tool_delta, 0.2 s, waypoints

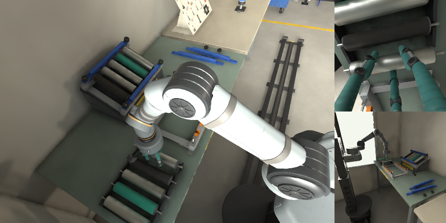R -121 738 310, 0 100 0, -100 0 -4, 56. Base. Camera 799, -8 80 60, 100 10 0

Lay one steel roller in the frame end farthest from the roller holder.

R472484467500500500491 B500500500
